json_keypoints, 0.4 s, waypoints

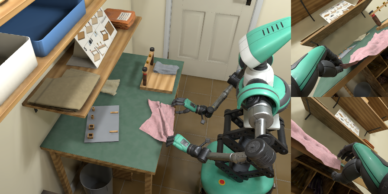R 484 -6 0, 86 2 -50, 50 0 86, 50, tips 15 15 124, 21 79 125, 4 80 125, -13 80 121, -28 82 109. L 458 313 53, 65 -26 -71, -66 27 -70, 0, tips 12 -44 124, 20 -51 126, 3 -49 125, -12 -47 122, -27 -49 109. Base. Camera 348 1297 1286, 19 -71 -67, -97 -26 0
{"right": {"points": [380.6, -8.4, 59.8, 466.9, -6.2, -30.5, 501.8, -6.3, 29.7], "thumb": [14.9, 14.7, 124.1], "index": [20.6, 78.8, 124.9], "middle": [4.4, 79.7, 125.0], "ring": [-12.7, 80.4, 121.2], "little": [-27.8, 82.4, 109.5]}, "left": {"points": [379.2, 344.9, 138.0, 451.0, 316.1, 45.7, 464.2, 310.7, 59.8], "thumb": [12.3, -43.8, 124.3], "index": [20.1, -50.8, 125.6], "middle": [3.3, -49.4, 125.1], "ring": [-12.3, -47.0, 121.7], "little": [-27.1, -48.7, 109.5]}, "base": [0.0, 0.0, 0.000]}

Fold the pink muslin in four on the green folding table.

{"right": {"points": [398.2, -6.6, 64.2, 484.6, -4.4, -26.0, 519.3, -4.4, 33.8], "thumb": [15.0, 14.7, 124.0], "index": [20.6, 78.9, 124.8], "middle": [4.4, 79.8, 125.0], "ring": [-12.8, 80.5, 121.2], "little": [-27.7, 82.6, 109.5]}, "left": {"points": [378.3, 343.4, 137.1, 450.9, 315.8, 45.1, 464.1, 310.5, 59.3], "thumb": [17.3, -63.1, 115.8], "index": [19.5, -37.0, 119.6], "middle": [4.1, -44.5, 122.6], "ring": [-12.3, -46.9, 121.7], "little": [-27.0, -48.7, 109.5]}, "base": [-0.5, 0.5, 0.000]}
